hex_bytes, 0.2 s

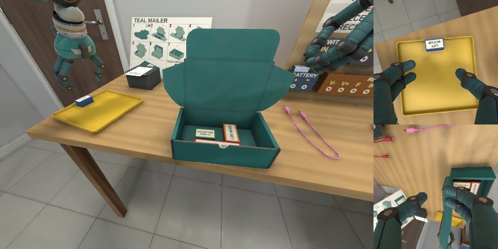R 262 64 306, -31 88 36, -25 29 -92, 28, tips 0 -23 146, 12 22 146, -12 22 146. L -328 168 436, -32 92 20, 54 1 84, 67, tips 0 43 145, 12 -42 146, -12 -42 146. Base. Head 12 38. Camera 271, 0 62 79, 100 0 0

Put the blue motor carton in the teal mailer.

800800800800800800C828008008008008008008008008009A07C998287B8006C9771800800800800800800800800800800800800800800
